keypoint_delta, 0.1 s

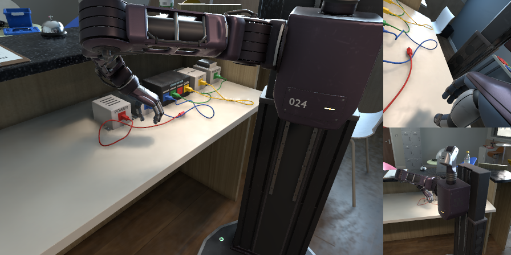R -116 424 771, -1 100 4, 99 0 12, 27, tips 13 20 105, 18 59 105, 3 59 105, -11 59 102, -23 61 92. Base. Camera 1257, 2 51 86, 100 -4 0

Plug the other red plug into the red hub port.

R498500498497501500506501501t500500500i500500500m500501500r500500500l500501500 B490503499
